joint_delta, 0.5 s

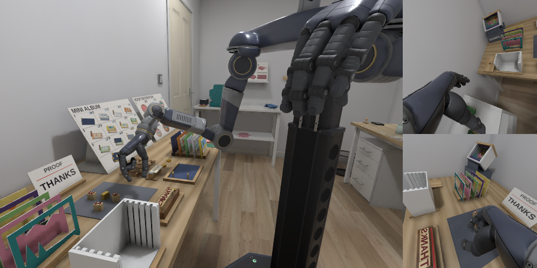R joints 43 17 -29 94 41 -76 -1, 513 -204 84, -1 49 -87, 100 2 0, 17, tips 16 24 124, 15 70 126, 6 43 74, -10 40 66, -21 39 60. L joints 74 90 -52 123 83 -97 46, 395 262 359, 0 0 -100, -100 0 0, 96, tips 15 12 123, 21 -106 124, 4 -106 125, -13 -107 122, -28 -104 102. Torso joints 633. Base. Camera 666 400 384, -53 -81 -26, -84 55 2

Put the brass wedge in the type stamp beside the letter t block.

R436787518050735436152501t500500500i500500500m500500500r500500500l500501499 L501500501501501499500500 B500500500
